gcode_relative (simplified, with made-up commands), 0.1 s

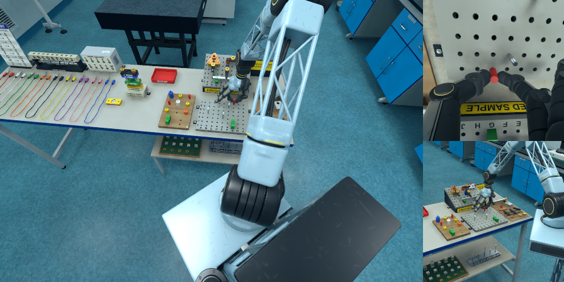R 590 -398 56, 5 6 -100, 64 77 8, 8, tips 0 -16 175, 30 108 170, 0 15 177, -30 96 176. Camera -2 165 875, 44 -29 -85, -55 -83 0

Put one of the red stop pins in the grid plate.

G91 G1 X-0.1 Y-0.6 Z-1.7 A0.0 B0.0 C0.0 S0.0
